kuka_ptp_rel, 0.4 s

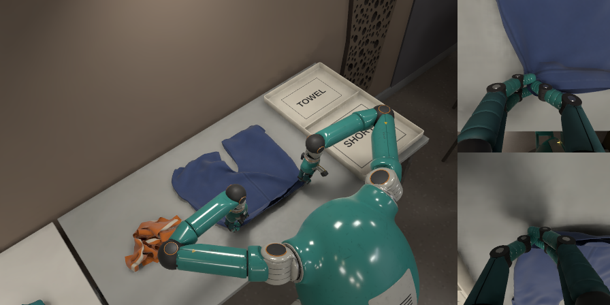R joints 96 73 -61 137 89 -90 -13, 381 -167 860, 7 2 -100, -15 99 1, 0, tips 0 -2 145, 12 -2 144, -12 8 149. L joints 96 77 -62 137 -91 88 -6, 380 186 855, 7 -1 -100, 1 -100 1, 0, tips 0 3 142, 12 -5 145, -12 -7 145. Torso joints 382. Base. Camera -383 630 2367, 55 -32 -77, -57 -82 -7

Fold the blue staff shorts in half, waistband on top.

R: PTP_REL {A1 -2.86, A2 -1.22, A3 -1.80, A4 3.03, A5 1.18, A6 -0.04, A7 3.34}
L: PTP_REL {A1 -3.42, A2 -0.19, A3 -1.12, A4 2.99, A5 1.53, A6 -1.02, A7 2.25}
L: SET_index({index_x 0.0, index_y 0.9, index_z -0.5})
